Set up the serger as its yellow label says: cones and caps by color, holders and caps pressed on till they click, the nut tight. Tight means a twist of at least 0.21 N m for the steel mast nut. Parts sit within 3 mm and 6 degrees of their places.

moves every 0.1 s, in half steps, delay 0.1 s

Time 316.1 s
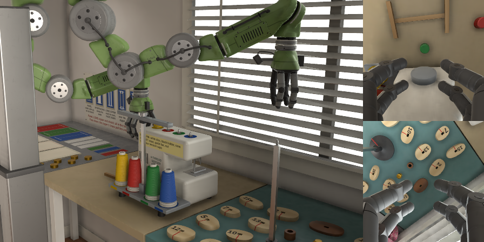C513 R573555555500600500496500600030t519477647i518523646m482523646r482477646e500518558 L460612660501600500576500565046t518531647i518469647m482470647r482531646e386562638

L500592503500494500500
L503580500501496499500
L504564496501496499500
L504548496
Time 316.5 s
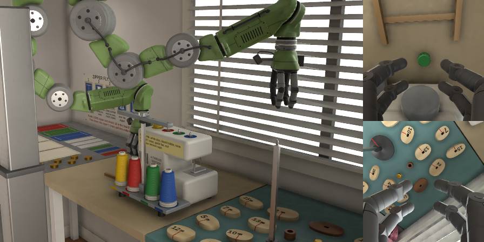C513 R573555555500600500496500600030t519477647i518523646m482523646r482477646e500518558 L461631660500600500573500568046t518531647i518469647m482470647r482531646e387568638

L503532497
L500518497500500500500
L500506497
hold
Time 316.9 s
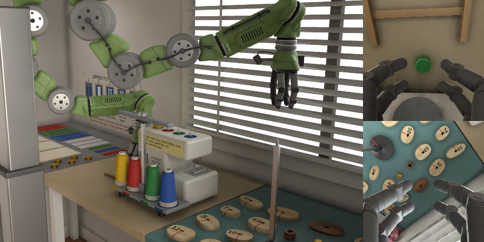C513 R573555555500600500496500600030t519477647i518523646m482523646r482477646e500518558 L462638660500600500572500569046t518531647i518469647m482470647r482531646e388569638

hold
hold
L497510500t500495500i500505500m500505500r500495500
L497524500
L497534500t500495500i500505500m500505500
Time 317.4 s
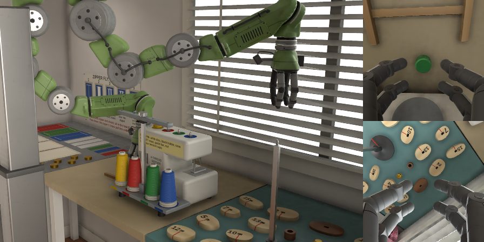C513 R573555555500600500496500600030t519477647i518523646m482523646r482477646e500518558 L462639660500600500572500569042t518529647i518471647m482471647r482529646e388570638

L497536500t500495500i500505500m500504500r500495500
L500526500t500496499i500505499m500505499r500495499
L497516500t500498500i500502500m500502500r500499500
Lt500497499i500505499m500504499r500496499
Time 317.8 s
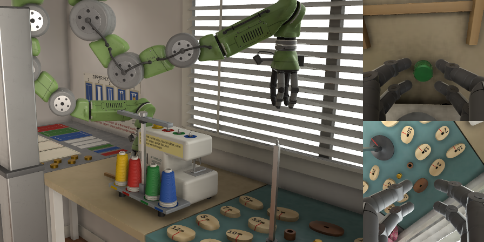C513 R573555555500600500496500600030t519477647i518523646m482523646r482477646e500518558 L462646660500600500572500569030t518523646i518477646m482477646r482523646e389571638

L497500500t501500500i500500501m500500501r500500501
hold
Li500499500m500499500
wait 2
Lt499500500
hold
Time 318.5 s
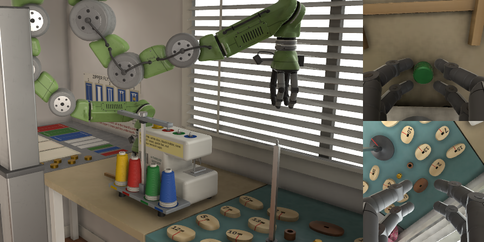C513 R573555555500600500496500600030t519477647i518523646m482523646r482477646e500518558 L462646660500600500572500569029t518523646i518478646m482477646r482523647e389571638

hold
L499500499t500495500i500505500m500505500r500494499
L497502500t500490500i500511500m500510500r500488499
L497504500500500497500t500489500i500511500m500511500
L497504500t500498499i500504499m500504499r500496499
L497502500t500494498i500509497m500509497r500491497
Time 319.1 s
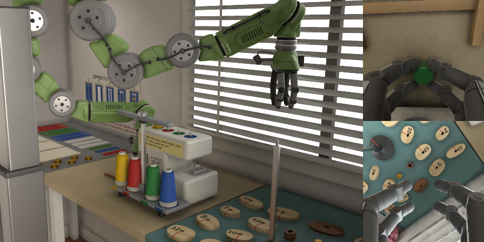C513 R573555555500600500496500600030t519477647i518523646m482523646r482477646e500518558 L462647660501600500572499569010t518513646i518487646m482486646r482513646e388571638

Lt500491496i500514494m500514494r500486494
Lt500491497i500513495m500513495
Lt500495499i500508497m500509497r500491497
L497496500t500496498i500507497r500492497
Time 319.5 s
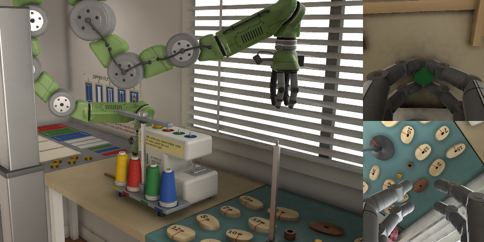C513 R573555555500600500496500600030t519477647i518523646m482523646r482477646e500518558 L462647660501600500572499569003t519510645i518491645m482490645r482510645e388571638

L497490500
L497484500m500507497r500491497
L497476500i500508496r500491496
L496464502m500508496r500490496
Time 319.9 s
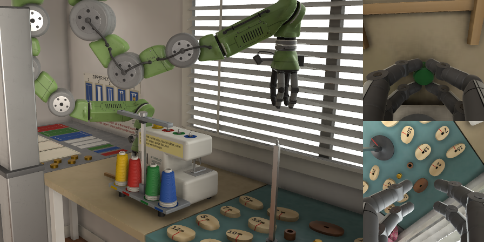C513 R573555555500600500496500600030t519477647i518523646m482523646r482477646e500518558 L462644660501600500572499569003t519510645i518491645m482490645r482510645e388571638

L494450503
L492432509t499495498i500509496m500509496
L486418512t499494498i500510496m500510496r500488495
L486404512499502501500t499493497i500511495m500511495r500487494
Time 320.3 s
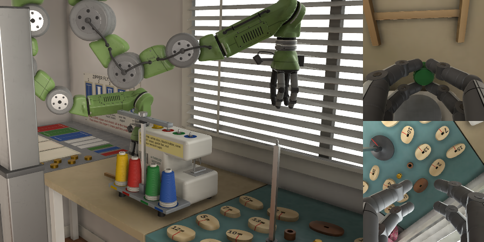C513 R573555555500600500496500600030t519477647i518523646m482523646r482477646e500518558 L460630661502600500572499569003t519510645i518491645m482491644r482510645e385568638

L490396510
L497392503499500501500
L505394491
L516396480
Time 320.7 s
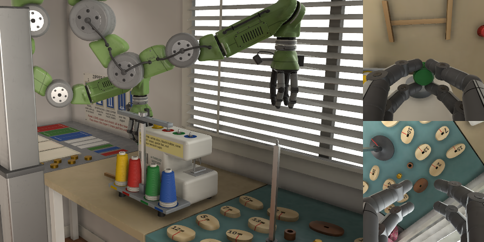C513 R573555555500600500496500600030t519477647i518523646m482523646r482477646e500518558 L460607662502600499573499569003t519509645i518491645m482491644r482510645e387560638

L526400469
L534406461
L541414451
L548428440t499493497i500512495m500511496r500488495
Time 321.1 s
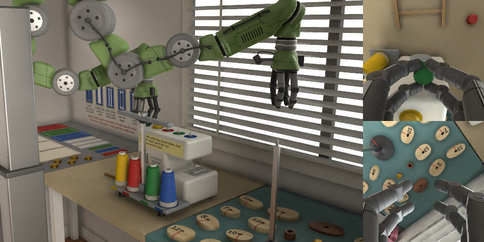C513 R573555555500600500496500600030t519477647i518523646m482523646r482477646e500518558 L468587653501600500573500569002t519509644i518491644m482492644r482509644e395549638

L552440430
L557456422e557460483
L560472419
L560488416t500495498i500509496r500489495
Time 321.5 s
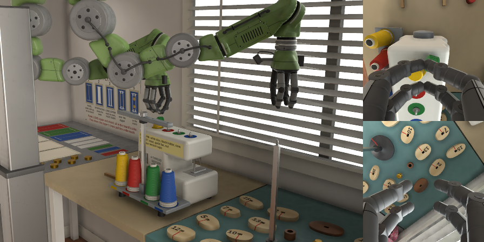C513 R573554555500600500496500600030t519477647i518523646m482523646r482477646e500518558 L481577637500600500573500568000t518507643i518495643m482495643r482506644e407540634

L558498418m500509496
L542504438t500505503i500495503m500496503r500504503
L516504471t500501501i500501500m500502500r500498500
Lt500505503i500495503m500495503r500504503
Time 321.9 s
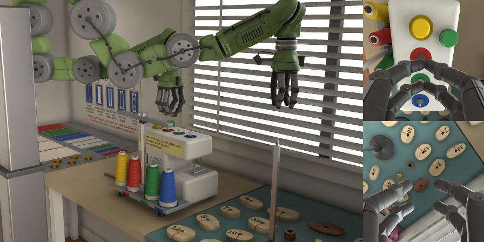C513 R573555555500600500496500600030t519477647i518523646m482523646r482477646e500518558 L490578624500600500573500569000t518509645i518493645m482493645r482508645e416540629

L494498503t500502501r500503501
Lt500501501r500503501
hold
hold
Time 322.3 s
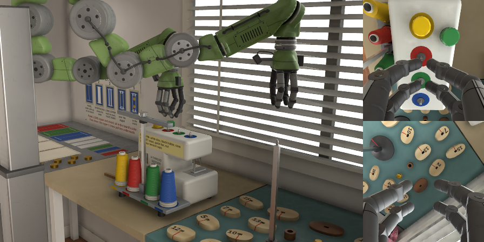C513 R573554555500600500496500600030t519477647i518523646m482523646r482477646e500518558 L490578624501600499573500569005t518511646i518490647m482490647r482510646e416540629

L499498504500490500500t500504500i500495500m500496500r500504500
L499496510500480500500t500510500i500490500m500490500r500510500
L499494518500470500500t500515500i500485500m500485500r500515500
L499494524500460500500t500515500i500484500m500484500r500516500
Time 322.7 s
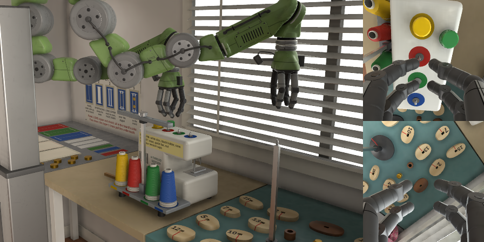C513 R573555555500600500497500600030t519477647i518523646m482523646r482477646e500518558 L491577626501600499563500578021t518519646i518482647m482482647r482518646e417540630

L501494528500448500500
L502494532500440500500
L504492537500434500500
L503494538500432500500
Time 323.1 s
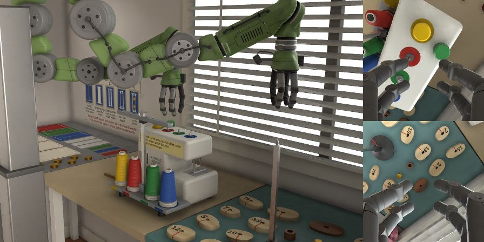C513 R573555555500600500496500600030t519477647i518523646m482523646r482477646e500518558 L492576633501600499524500597042t518529646i518471647m482471647r482529646e419541633

L503496535500434500500
L502498532501436501500
L501500528501444501500
L501504523500452500500
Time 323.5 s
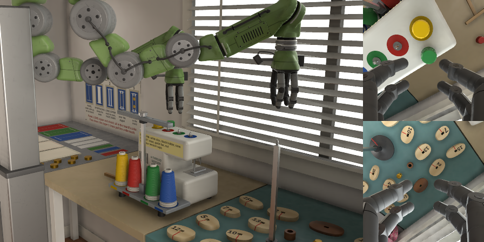C513 R573555555500600500496500600030t519477647i518523646m482523646r482477646e500518558 L493576640500600500476500597043t518529646i518470647m482471647r482530646e421541636

L499510516500462500500
L498510511500472500500
L496510507500480500500
L497508503500488500500
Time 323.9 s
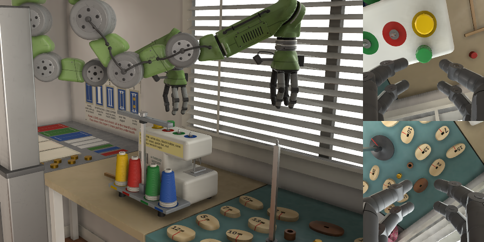C513 R573555555500600500496500600030t519477647i518523646m482523646r482477646e500518558 L493579643499600500454500589043t518529646i518470647m482471647r482530646e421544637

Le487466499
L496500502
L496498502501500499500
hold
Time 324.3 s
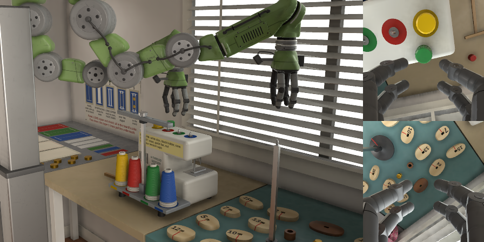C513 R573555555500600500496500600030t519477647i518523646m482523646r482477646e500518558 L494579643500600500453500588043t518529646i518470647m482471647r482530646e422544637

L496498499
hold
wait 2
L494498500
hold
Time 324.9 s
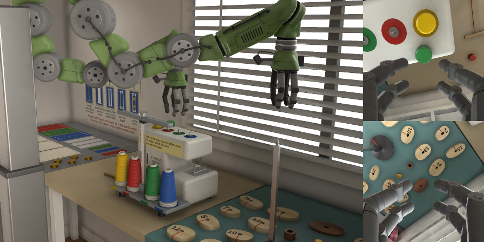C513 R573555555500600500496500600030t519477647i518523646m482523646r482477646e500518558 L493579643500600500453500588043t518529646i518470647m482471647r482530646e421544637

hold
hold
L496510499499500499500
L494522500
L496532502e497518503
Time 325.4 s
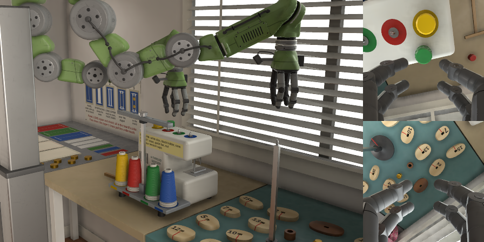C513 R573555555500600500496500600030t519477647i518523646m482523646r482477646e500518558 L493581643500600500453500588043t518529646i518470647m482471647r482530646e421547637

L497534500e496512502
L497526500e497508500
L496516499e500506503
Le500502500
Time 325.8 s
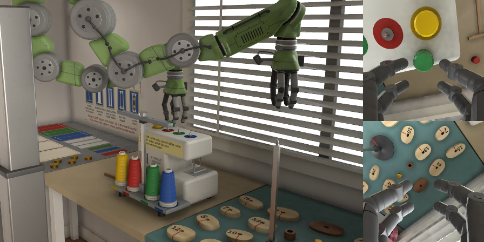C513 R573555555500600500496500600030t519477647i518523646m482523646r482477646e500518558 L493587643500600500453500588043t518529646i518470647m482471647r482530646e420549637

hold
hold
L496500502
Lt500498500i500503500m500503500r500498500
L496502502t500492500i500508500m500509500r500492500
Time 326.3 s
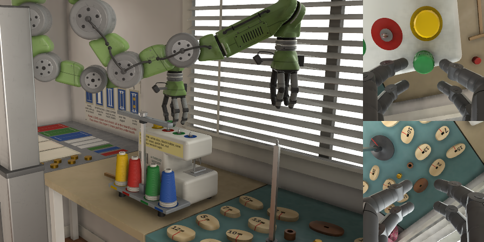C513 R573555555500600500496500600030t519477647i518523646m482523646r482477646e500518558 L493588643500600500453500588043t518529646i518470647m482471647r482530646e419549637

L496504502500498500500t500488500i500512500m500513500r500488500
L497504500t500488500i500512500m500513500r500488500
L497502500500500500500t500498500i500503500m500506500r500493500
Lt500502499i500500499m500505499r500495500
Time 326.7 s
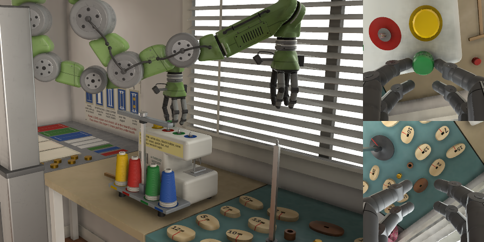C513 R573555555500600500496500600030t519477647i518523646m482523646r482477646e500518558 L493589643500600500452500588027t518521647i518477648m482483647r482518647e419549637

Lt500494498i500509497m500506498r500496498
Lt500486496i500519494m500515494r500487495
Lt500479493i500527490m500522489r500479490
Lt500479492i500529488m500521489r500479490
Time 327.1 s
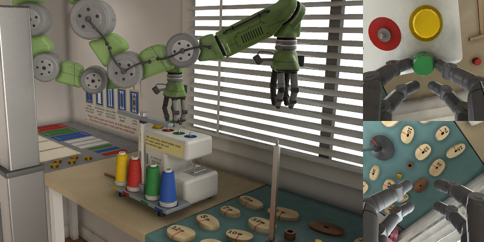C513 R573555555500600500496500600030t519477647i518523646m482523646r482477646e500518558 L493589643500600500452500588026t518520647i518478647m482493644r482510644e419550637

Li500530487m500515492r500485492
L497496500m500514493r500486493
L497490500
L497482500
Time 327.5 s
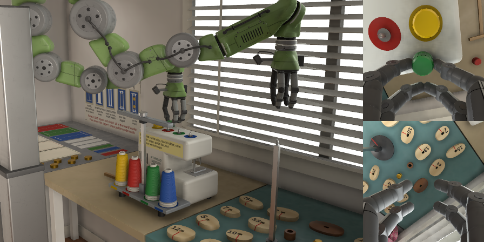C513 R573555555500600500496500600030t519477647i518523646m482523646r482477646e500518558 L493589643500600500452500588025t518519647i518478647m482496642r482507642e419549637

L496476499
L497466497
L498456493
L503456476
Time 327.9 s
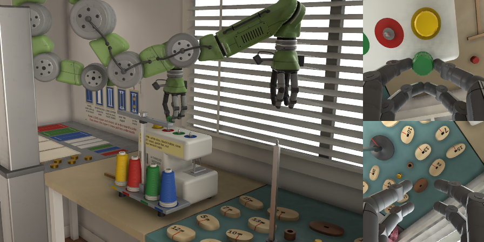C513 R573555555500600500496500600030t519477647i518523646m482523646r482477646e500518558 L493583643500600500452500588025t518519647i518478647m482496642r482507642e420544637

L509464459
L516478439
L520492426
L520506423
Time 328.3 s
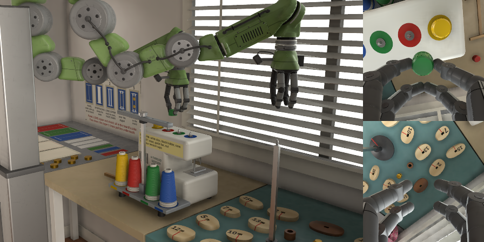C513 R573555555500600500496500600030t519477647i518523646m482523646r482477646e500518558 L497577632500600500452500588025t518519647i518478647m482496642r482507642e424541631

L518514432
L511518447
L507520463
L502518477
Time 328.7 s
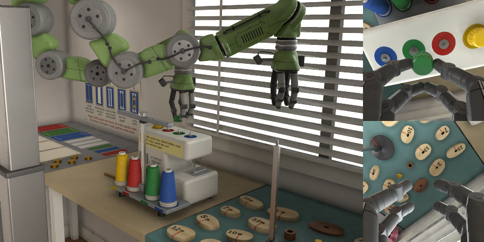C513 R573555555500600500496500600030t519477647i518523646m482523646r482477646e500518558 L501580619500600500452500588025t518519647i518478647m482496642r482507642e428543626

L498512490
L497506497
hold
hold
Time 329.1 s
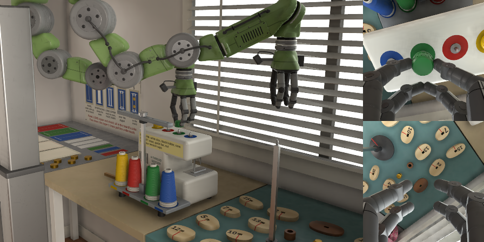C513 R573555555500600500496500600030t519477647i518523646m482523646r482477646e500518558 L501583617500600500452500588025t518519647i518478647m482496642r482507642e428544625

hold
L494500500t500469483i500544474m500528480r500472481
L492504500t500456470i500558453m500542461r500458462
L492510500t500454466i500560448m500543456r500456457
L494512500t500455467i500560447m500543457r500456457
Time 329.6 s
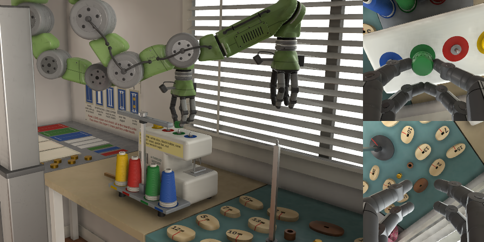C513 R573555555500600500496500600030t519477647i518523646m482523646r482477646e500518558 L501584616500600500452500588023t519517646i518478646m482497641r482506642e427546625

L497516500t500456468
L497518500t500457469
L497518500
L497516500
